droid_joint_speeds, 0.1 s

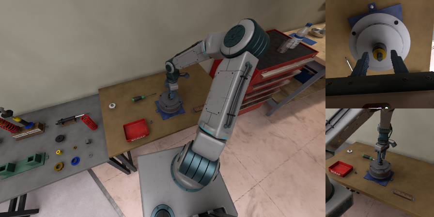R joints 41 44 48 112 -45 45 -59, 530 -39 155, 0 1 -100, -100 -1 0, 46. Torso joints 596. Base. Head -12 55. Camera -6 135 796, 55 -12 -82, -22 -98 0

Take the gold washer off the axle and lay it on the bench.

[0.00, 0.02, -0.02, 0.00, -0.02, -0.02, 0.00, 0.58, 0.000, 0.000, 0.000, 0.00, 0.00, 0.00]
